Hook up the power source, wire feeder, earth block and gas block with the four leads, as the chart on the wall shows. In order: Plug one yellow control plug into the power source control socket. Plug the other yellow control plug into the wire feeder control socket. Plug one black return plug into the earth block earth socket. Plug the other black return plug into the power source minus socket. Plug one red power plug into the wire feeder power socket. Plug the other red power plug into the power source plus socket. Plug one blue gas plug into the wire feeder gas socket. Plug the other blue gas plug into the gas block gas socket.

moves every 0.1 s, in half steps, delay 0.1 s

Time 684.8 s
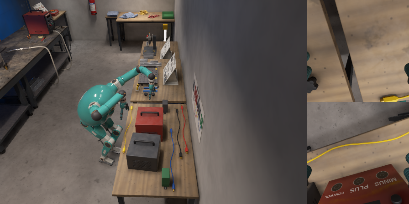C538 R424842652499600500529501596126t500425646i512574647m488574647e377800598 L489854749500600500470500405126t500575645i512426647m488426647e453809813

hold
R500496500 L500496500
R500486500e509504497 L500486500e504504501
R498474501e515500495 L500472500e506498500
R498464501e514488497 L500462500499500498500e504486499
R498452501499500498500e513480500 L500450500e503478497
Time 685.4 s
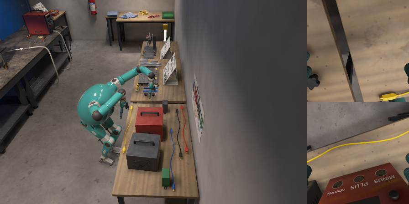C538 R424838652500600499529501596126t500425646i512574647m488574647e379800598 L489849749500600500470500405126t500575645i512426647m488426647e454809813

R498442501e511474502 L498442501e502472493
R500448500e508470504 L498448501e500468494
R500458500e503470503 L500456500e499466496
R500458500e501466504 L500456500499500498500e497464497
R499458503e499464504 L500456500e495462498
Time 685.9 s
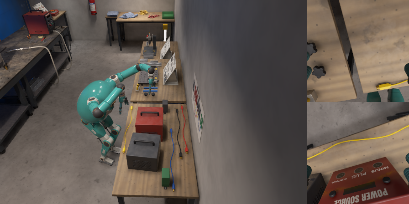C538 R424824652501600499530501596126t500425646i512574647m488574647e381793598 L489835749501600499470500405126t500575645i512426647m488426647e454801812

R499460503e497466503 L500458500e494462496
R500462500499500498500e497468503 L498462501e494466496
R500460500e495464504 L498460501e492462496
R498456501e494458506 L500454500499500498500e490454497
R498454501e492460507 L500454500e487454494
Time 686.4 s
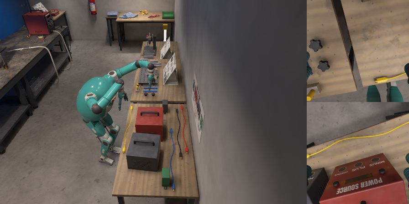C538 R423812653502600499530501596126t500425646i512574647m488574647e380783599 L489823749502600499470500405126t500575645i512426647m488426647e452791811

R498456501e491460510 L498456501e487454492
R500462500e488464509 L500462500e484458491
R502466499e489468510 L500466500e483460489
R504470499e488472513 L502470499501500502500e480464486
R504484499501500502500e486480516 L502488499e481472482
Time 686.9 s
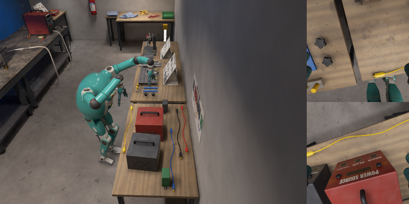C538 R423801653502600499530500596126t500425646i512574647m488574647e378773602 L489811749502600499470500405126t500575645i512426647m488426647e448778809

R504500499501500504500e498498511 L504504499501500502500
R504508499e506512504 L504512499501500502500
R504510499 L504514499
R502492499499500498500
hold
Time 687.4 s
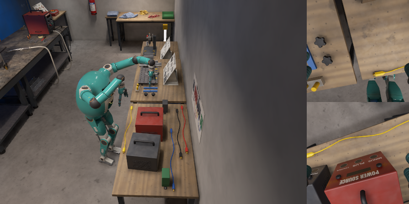C538 R425801652499600500530500596126t500425646i512574647m488574647e377772604 L490813749500600500470500405126t500575645i512426647m488426647e445776806

hold
R498498501 L498496501500500500500
hold
hold
L500496500
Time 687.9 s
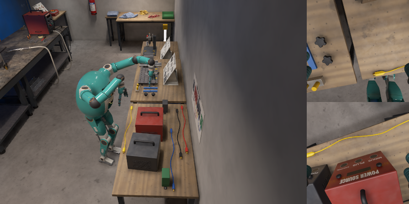C538 R424801652499600500530501596126t500425646i512574647m488574647e377772604 L490812749500600500470500405126t500575645i512426647m488426647e445775806

hold
hold
hold
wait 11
B500499499
B501496498
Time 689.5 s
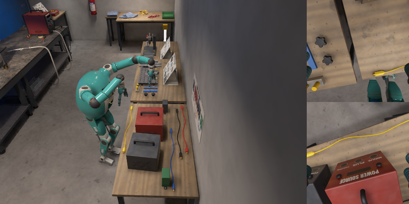C538 R424800652500600500530501596126t500425646i512574647m488574647e377772604 L490812749500600500470500405126t500575645i512426647m488426647e445775806

B501491495
B501486492
B502481489
B503477487
B503474485
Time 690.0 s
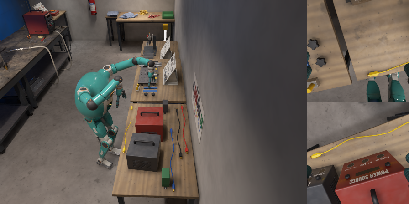C538 R421800643500600499532501595126t500425646i512574647m488574647e373772598 L489812738500600500468500405126t500575645i512426647m488426647e446775798

B503471483
B504468481
B504466480
B504464480
B504463479
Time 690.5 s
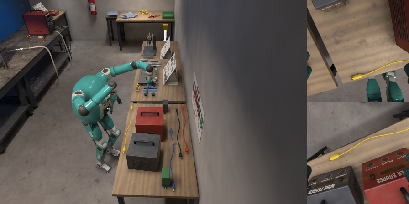C538 R411800621500600500539501592126t500425646i512574647m488574647e361772580 L485812711500600500461500408126t500575645i512426647m488426647e447775775

B504463479
B504464479
B504465480
B503466481
B503468482
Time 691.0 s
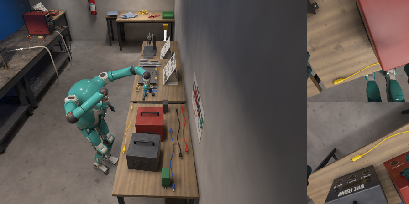C538 R398800597500600500546500589126t500425646i512574647m488574647e344772559 L479812680500600500454500411126t500575645i512426647m488426647e446775747

B503472483
B503475485
B503478487
B502482490
B501487492
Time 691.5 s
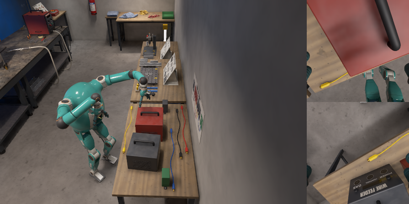C538 R387800580500600500551500586126t500425646i512574647m488574647e331772545 L473812658500600500449500414126t500575645i512426647m488426647e444775726

B501492495
hold
hold
hold
hold
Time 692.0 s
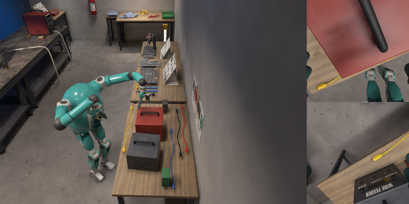C538 R385800576500600500552501585126t500425646i512574647m488574647e327772541 L472812654500600500448500415126t500575645i512426647m488426647e443775720

hold
hold
hold
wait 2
L497500495498500501500
L491500487493498504500
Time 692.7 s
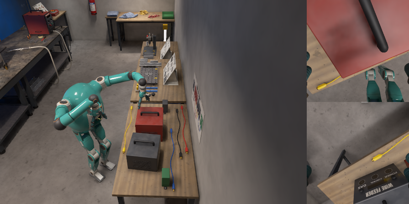C538 R385800576500600500552501585126t500425646i512574647m488574647e327772541 L472812654500600500448500415126t500575645i512426647m488426647e443775720

L484500480487496506500
L475500471482494510500e500502507
L467496462477492516500e498500508
L459492453473490521500e501504509
L451486446469488526500e502508511
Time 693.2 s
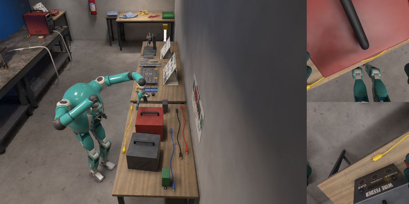C538 R385800576500600500552501585126t500425646i512574647m488574647e327772541 L466812647492599486452484414126t500575645i512426647m488426647e443776721

L442478440465486531500e502510513
L437460439463482537500e498506516
L430450439461478546500e500510517
L427436438461476553500e500512517
L430422443464474561500e500512517
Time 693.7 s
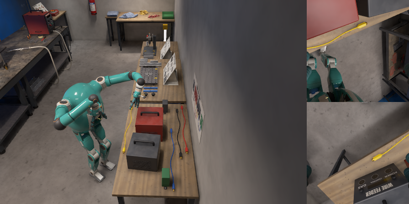C538 R385800576500600500552501585126t500425646i512574647m488574647e327772541 L449803630468582453478445420126t500575645i512426647m488426647e443778725

L434404448465472570500e499510520
L445394458469472576500e499514520
L456384467472472584500e499514520
L470378477476472589500e498514523
L488378486482474594500e498514523
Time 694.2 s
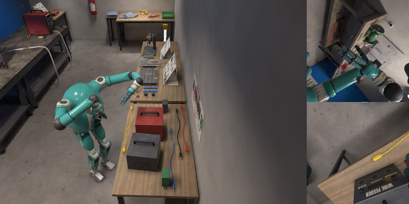C538 R385800576500600500552501585126t500425646i512574647m488574647e327772541 L432775616445532423541430442126t500575645i512426647m488426647e443780729

L508384494486478601500e499514520
L524394500491480605500e497514521
L541410506495484607500e497514521
L550426510500486607500
L560452510504488606500
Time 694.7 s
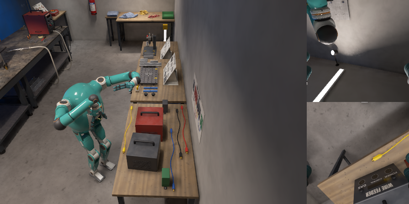C538 R385800576500600500552500585126t500425646i512574647m488574647e327772541 L435743615461476411592494461126t500575645i512426647m488426647e442783735

L563472511506492605500
L562496509508494601500
L556516508510494597500
L548532506512496593500
L538544506515498586500e494506516
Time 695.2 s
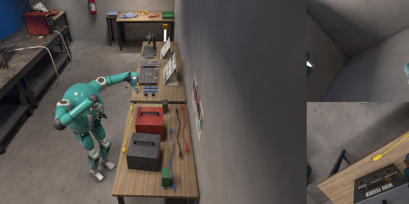C538 R385800576500600500552500585126t500425646i512574647m488574647e327772541 L453738617501464407557577471126t500575645i512426647m488426647e441786741

L526552506516496581500e496506515
L514558507517498575500e496504515
L510564508517498568500e496506512
L500556510516498559500e495502511
L494556509516498552500e495500511
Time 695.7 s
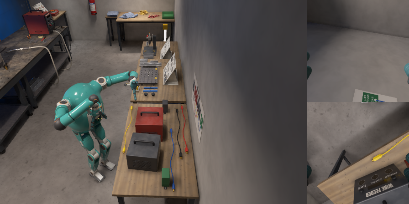C538 R385800576500600500552501585126t500425646i512574647m488574647e327772541 L460753619522488403488598485126t500575645i512426647m488426647e440787745

L491548508515498543500e497500507
L490540507512498535500
L490534507511498527500
L492522506508500519500
L495512503505500511500
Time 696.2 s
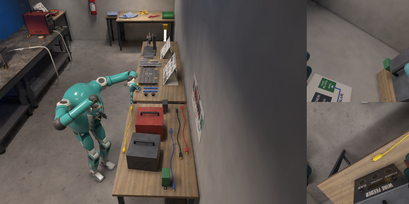C538 R385800576499600500552501585126t500425646i512574647m488574647e327772541 L458766621524510403451587496126t500575645i512426647m488426647e439788747

L498506501503500505500
hold
hold
R508512502499506498500t500502500i500498500m500498500e498494501 L495518521508496504500t500497500i500503500m500503500
R517526503496512498500t500511500i500489500m500489500e497488502 L489536544516492509500t500489500i500511500m500511500
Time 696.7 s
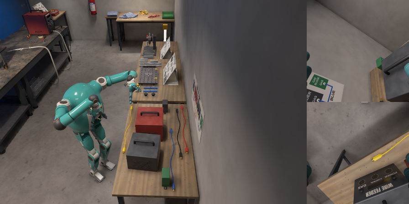C538 R385800576500600500552501585126t500425646i512574647m488574647e327772541 L457768621523514404447585499126t500575645i512426647m488426647e439787748

R522536504493518497500t500512500i500488500m500488500e501486504 L483548560522488511500t500488500i500512500m500512500
R527540504493520497500t500510499i500489499m500489499e506490506 L479556569526486514500t500490500i500511500m500511500
R528544503495520496500t500507499i500490499m500490499e513500505 L480562574530484516500t500493500i500511500m500511500
R528546503495522496500t500506500i500489500m500489500 L482564573530484516500t500494500i500511500m500511500
R528546503495522496500t500506500i500488500m500488500 L481562571530484516500t500495500i500511500m500511500
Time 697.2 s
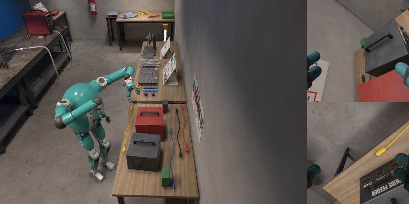C538 R391810577502600495565503576101t500439645i512558647m488558647e329769543 L453782638532536412437577509102t500561646i512442647m488442647e430780762

R529546504495522496500t500506500i500488497m500488497 L480562574530484516500t500494500i500511499m500511499
R529544504494522494500t500508500i500488493m500488493 L479560572530486516500t500493499i500511494m500511494
R527546504492520496500t500508500i500487486m500487486 L481562571530486516500t500492499i500512489m500512489
R527544504493520497500t500509498i500488487m500488487 L481562571530486516500t500491499i500512486m500512486
R529544504495522496500t500509494i500496493m500496493 L482562573530484516500t500491495i500509489m500509489
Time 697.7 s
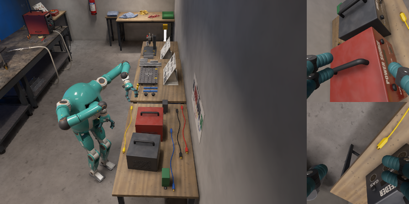C538 R399823578503599489580504560071t500450646i512537639m488537639e336774544 L448800659536563431425563518072t500550645i512461641m488461641e418773773

R529544504495522496500t500509491i500497497m500497497 L483562572530484516500t500491491i500503494m500503494
R528546503493520497500t500511488i500498499m500498499 L482564573530484516500t500490488i500502498m500502498
R528546503492520496500t500512494i500498499m500498499 L481562571530486516500t500488491i500503499m500503499
R529544504494522494500t500511499i500491497m500491497 L481562571530486516500t500486499i500509497m500509497
R529544504494522494500t500498501i500499500m500499500 L482562573530484516500t500502501i500500501m500500501
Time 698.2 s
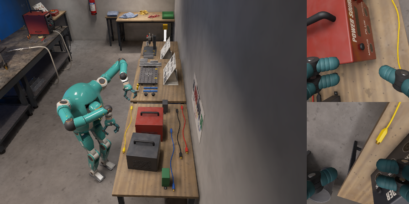C538 R407835579503598482590505543046t500467633i512530631m488530631e344780547 L443817679533584457414545522047t500534633i512470630m488470630e409768778

R529546504495522496500t500498495e530516516 L483562572529484514500t500502496i500498501m500498501
R527546504493520497500t500499495 L483562572529486514500t500502495
R528544503492520496500t500504498i500497499m500497499 L482564573532484515500t500497498i500503499m500503499
R529542504494522494500t500510498i500490496m500490496 L483562572530484516500t500490499i500509497m500509497
R529546504495522496500t500502499i500500499m500500499 L482562570530484516500t500498499i500500499m500500499
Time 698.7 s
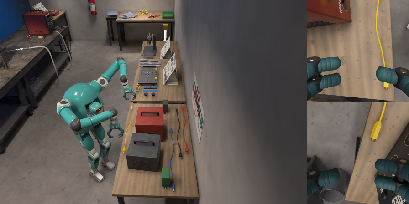C538 R415847580502597476597504523041t500470630i512528631m488528631e352785552 L437835700525596487405527518042t500531630i512472630m488472630e406766780

R529550504495520496500t500497499i500505501m500505501 L483564572530484516500t500503499i500495501m500495501
R527552504492520496500 L483564572529486514500i500494502m500494502
R524556503493518497500 L482564570529486514500t500503500
R519560504496514498500 L483570567529484514500
R514564503498510497500 L488580557524486510500
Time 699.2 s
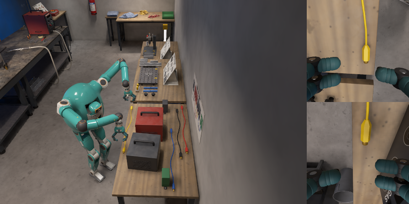C538 R422861581500595470600501503042t500470629i512529630m488529630e361794559 L432853720510598516401508509043t500530629i512471630m488471630e409770779

R510564500498506497500 L491586544518492509500
R503556501 L494580526511496505500e524562496
R500544500e501530504 L497570509e519560499
R500530500e501522502 L498550501
R497530502 L497538499501500502500
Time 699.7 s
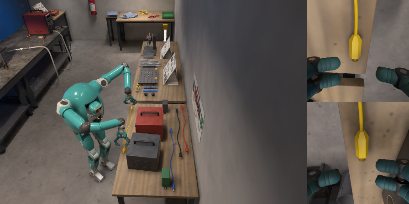C538 R425876581500595469600499498043t500470629i512529630m488529630e363803562 L430875731502595530400501502043t500531629i512471631m488471631e416785778

R503504498 L502514499
L500506500500500500500
hold
hold
R504512499t500501500i500499500m500499500 L503510508t500498500i500501500m500501500
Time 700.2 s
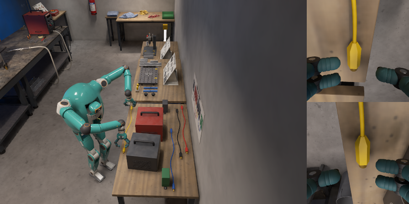C538 R424880581500595469600500498043t500470629i512529630m488529630e363805563 L430880731501595531400500502043t500531629i512471631m488471631e417789778

R507526500 L507524514
R508536502 L508536516
R508540502 L506542515
R504536499 L504538509
R502528499 L502528503
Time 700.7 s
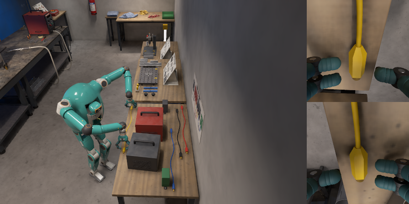C538 R426888581499595469600500498041t500471629i512529630m488529630e364810565 L431888734501595531400500502040t500529629i512472631m488472631e417792778

R500514500 L500514500
R500504500
L500500500
Rt500504500i500496500m500496500 Lt500496500i500504500m500504500
Rt500505500 Li500505500m500505500
Ri500495500m500495500 Lt500496500i500505500m500505500
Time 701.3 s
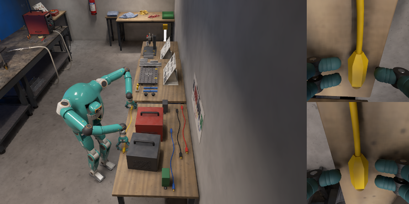C538 R426891581499595469600500498039t500471629i512528630m488528630e364812566 L431891734501595531400500502039t500528629i512473631m488473631e417795778

Rt500503500i500496500m500496500 Lt500497500i500505500m500505500
Ri500496500m500496500 Li500505500m500505500
Rt500502500i500496500m500496500 Lt500498500i500505500m500505500
Rt500503500i500496500m500496500 Lt500497500i500505500m500505500
Rt500503500i500496500m500496500 Lt500496500i500505500m500505500
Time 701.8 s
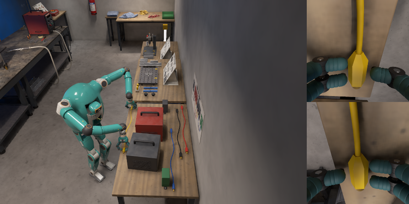C538 R426891581500595469600500498028t500476629i512521630m488521630e364812566 L431891734501595531400500502026t500523630i512480631m488480631e417795778

Rt500504500i500496500m500496500 Lt500496500i500505500m500505500
Ri500496500m500496500 Lt500496500i500505500m500505500
Rt500504500i500496500m500496500 Lt500501500i500500499m500505500
Rt500499500i500501500m500496500 Lt500496497i500503498m500503498
Ri500501500m500499501 Lt500488492i500510494m500509494
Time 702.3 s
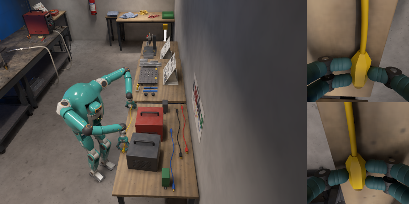C538 R426891581500595469600500498018t500481630i512517630m488515630e364812566 L431891734501595531400500502018t500521631i512485631m488486631e417795778

Rt500508495i500494497m500495497 Lt500480487i500515492m500514491
Rt500510495i500492497m500494497 Lt500479486i500516491m500517490
Rt500509496 Lt500478486i500516492m500518490
Rt500509496m500492497 Lt500478485
Rt500510495i500493497m500492496
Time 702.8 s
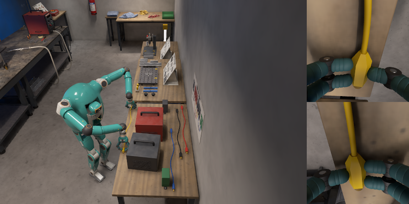C538 R426891581500595469600500498017t500481629i512515630m488515630e364812566 L431891734501595531400500502016t500519630i512487630m488486630e417795778

Rt500511494i500492497m500491496 Lt500478484
R501498502 L499498498
R501476512t500512493m500491496 L500474490
R501450519500498500500 L502448474500502500500
R501432516500488500500t500514492i500491496m500490496 L501436448500510500500
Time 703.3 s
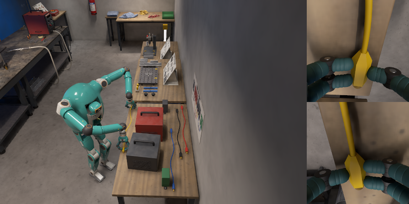C538 R426889582499595469600500498016t500481630i512514630m488514630e365811566 L431889734501595531400500502015t500519630i512487631m488487630e417794778

R498436511500478500500 L500440425500520500500
R500454500500470500500t500515491i500490495m500489495e490464482 L502458414500530500500
R501478487498468501500e487474480 L504478410500536500500
R500488483501466502500t500515490i500489494m500488494 L503488408500538500500e551560432
R499490484501466502500 L504490410503536501500e549552423
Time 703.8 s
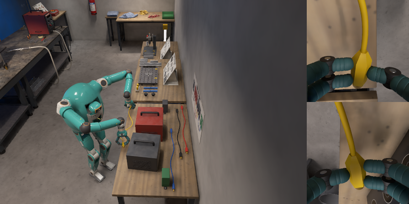C538 R427875583507595469598500519016t500481630i512515631m488514630e363802562 L432875714508595529403501524015t500519631i512487631m488487630e426801769

R500486483500466500500t500516490i500488494m500487494 L504488410502536499500
R499490481500466500500 L503490408500538500500e540526417
R498492482500466500500t500517488i500487493m500486493 L502492410498538501500e543498413
R499490481499466498500 L504490410500536500500e538486414
R499490481500466500500t500518488 L504490410500536500500e531484414
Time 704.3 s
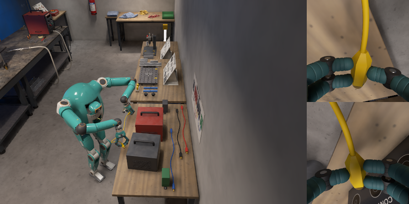C538 R427872579516595473587500550016t500481631i512514631m488514630e357799555 L433872688518595525417500556015t500519631i512487631m488487630e438810747

R501486480500466500500t500519487i500486492m500486492 L504486410498538501500e525480416
R499490484500466500500 L503490411498538501500e518490420
R500488483500466500500 L504490410500536500500e511500423
R502486482499466498500t500520485m500485492 L504488410499536498500e504500425
R499490481500466500500 L504490410500538500500
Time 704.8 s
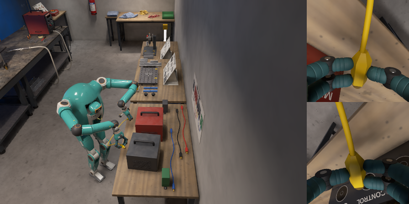C538 R427869574524595479566500575016t500481631i512514631m488514630e350796550 L434869664525595518442500581015t500519631i512487631m488487630e444807724

R498492482500466500500t500521484i500485491m500484491 L503490411500538500500t500478483i500516490m500517491
R501488480500466500500 L504488410498536501500
R499490481500466500500 L504488410498538501500
R499494481498466501500t500522483i500484490m500483491 L505492412499538498500
R504512481498466501500 L507510413499536498500
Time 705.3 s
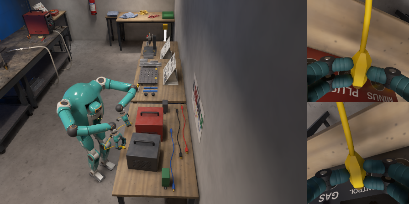C538 R427866569530595488538500593016t500481631i512514631m488514630e344794546 L435866639530595509474499597015t500519630i512487631m488487630e444806704

R509534482500470500500 L509532421498532501500
R509552489500480500500t500523482i500483490 L513550448498522501500
R511558495 L513558477
R509548499e513522508 L509552496499502498500
R506534501 L507536500
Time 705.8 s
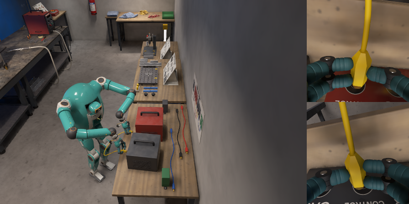C538 R429876565531595494517500599015t500481631i512514631m488514630e343800545 L438876622531595501497500600015t500519630i512487631m488487630e440810693

R504514499 L503518501
R500504500500498500500
R500500500
R500500500500500500500
hold
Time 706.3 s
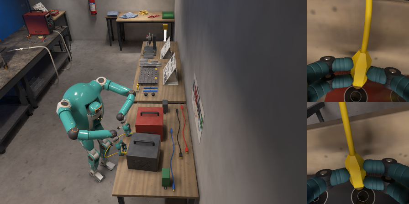C538 R430881565532595495516500599015t500481631i512514631m488514630e345802546 L439881621532595501498500600015t500519630i512487631m488487630e440813693

hold
hold
hold
hold
hold
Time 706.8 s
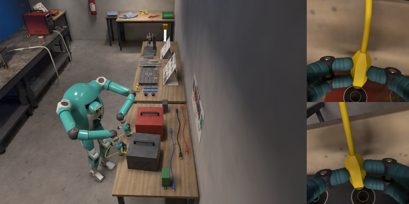C538 R430881565532595495516500599015t500481631i512514631m488514630e345802546 L439881622532595501498500600015t500519630i512487631m488487630e440813693

hold
R508494504500506500500t500523481m500483492 L514492500501502504500
R518488509500510500500 L526488499500502507500
R523490506 L529490500499502506500t500477482m500517492e504484507
R522496500500502500500 L523496499
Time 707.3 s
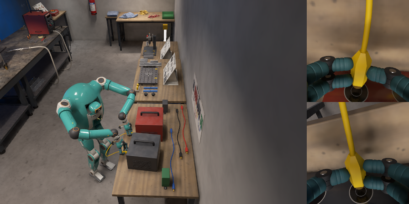C538 R433879566532595493520500598015t500482631i512514631m488514631e346802547 L442879621529596500499500600015t500519630i512487631m488487630e440812694

R518500498 L521498498
R515500497 L516502499
R512500499 L510500500
hold
hold
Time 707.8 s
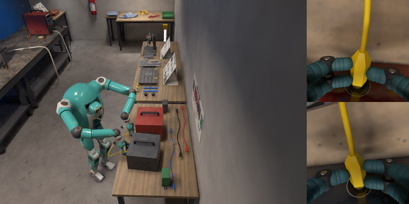C538 R437879566531595493521500598015t500482631i512514631m488514631e350802550 L447879621528596500499500600015t500519630i512487632m488486631e441810695

hold
hold
hold
R507500500 L507500500
R513500498 L513500498
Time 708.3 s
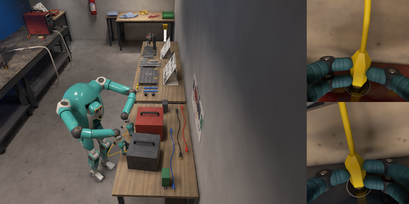C538 R437879566531595493521500598015t500482631i512514631m488514631e350802550 L447879621528596500499500600015t500519630i512487632m488486631e441810695

R518498498 L519500499
R521500498 L521500498
R525498498 L525500498
R528498498 L528500498
L528500498
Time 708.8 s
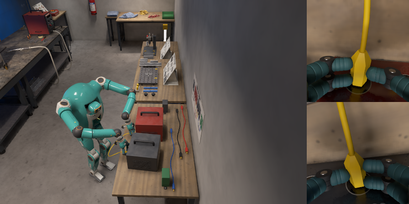C538 R439879565531595493521500598015t500482631i512514631m488514631e352803552 L449879621528596500499500600015t500519630i512487632m488486631e441810695

Rt500522484i500483489m500482490 L521500498
R512498499 L513500498
R504498499 L504500499
R497498502 L497500499
R492498503 L493500500
